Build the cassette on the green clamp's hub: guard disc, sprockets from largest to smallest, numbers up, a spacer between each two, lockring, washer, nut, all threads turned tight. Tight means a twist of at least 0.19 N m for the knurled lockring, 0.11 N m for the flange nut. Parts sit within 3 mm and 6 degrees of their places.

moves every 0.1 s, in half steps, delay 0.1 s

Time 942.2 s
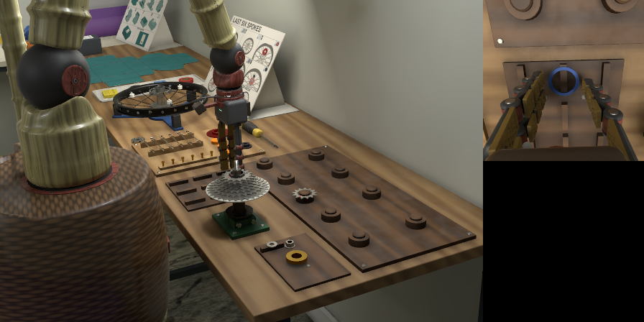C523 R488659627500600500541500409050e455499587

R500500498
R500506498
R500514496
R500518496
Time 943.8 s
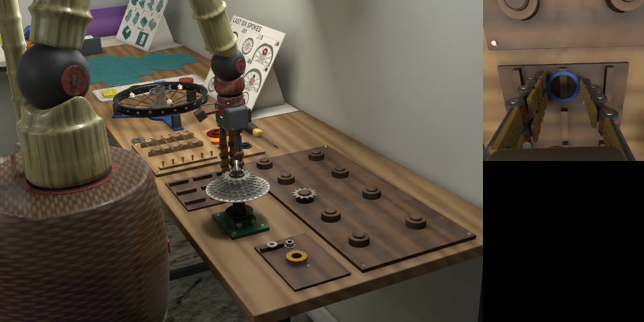C523 R488664627500600500541500409043e457502589

R498494498500500500504
R500484498
R499468494
R500448482
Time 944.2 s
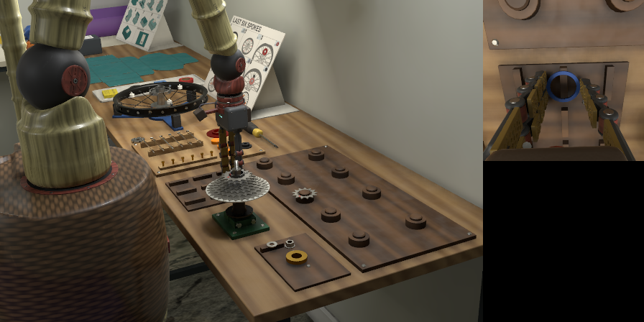C523 R488662627500600500541500409043e455500588

R500434464
R502426443
R504426429
R503428421
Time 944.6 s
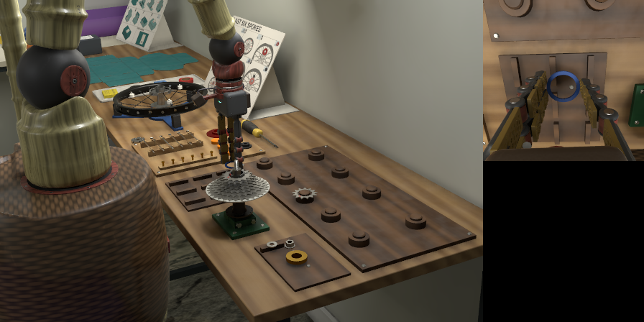C523 R488651620500600501541501409043e452492579

R503430421
R503430421
R505430419
R504434415
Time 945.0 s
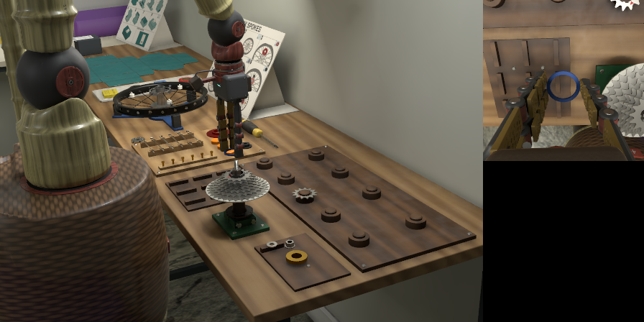C523 R489635602500600501541501409043e442479560

R504442411
R503458403
R505474401
R504502413
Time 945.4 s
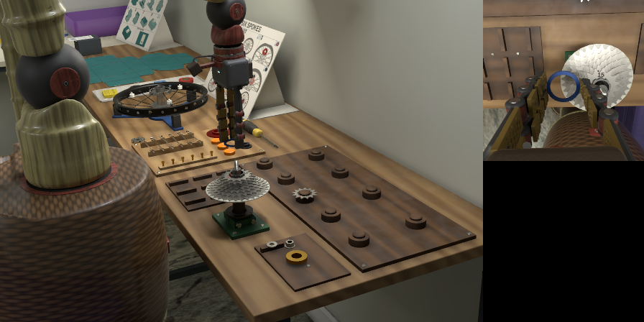C523 R490624583500600501541501409043e434473547

R502526433
R500542462
R500546486
R500540496
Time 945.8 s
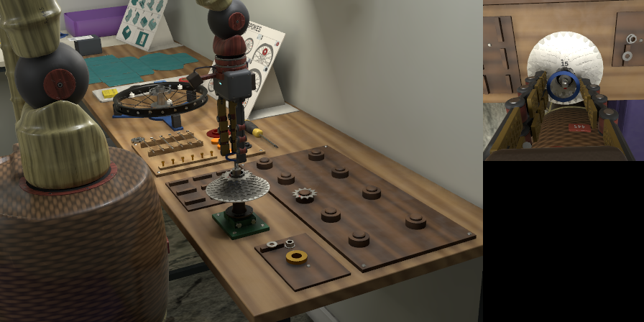C523 R490630572499600500540500409043e439476547

R498526498
hold
R498500496
hold
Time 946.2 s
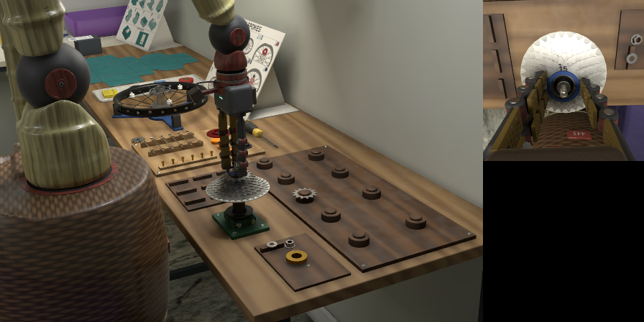C523 R490635572500600500541500409043e442477548

hold
hold
R500502498
R500506498
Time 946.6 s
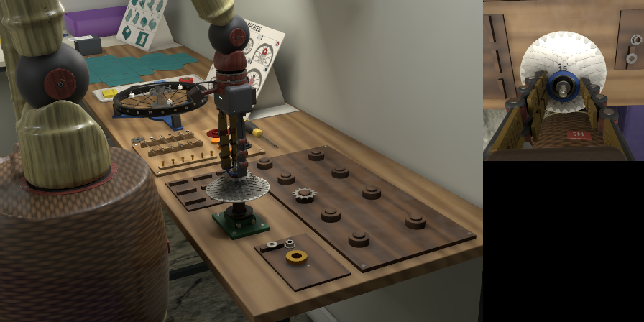C523 R490635572500600500541500409043e442478549

hold
R500500498
hold
R498498498
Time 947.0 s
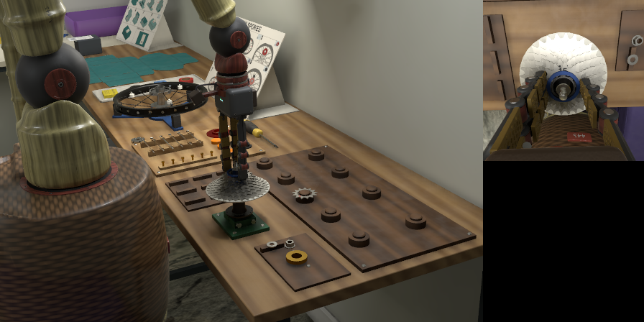C523 R490637572500600500541500409043e443478549

R498500498
R498502496
hold
hold
R498498498
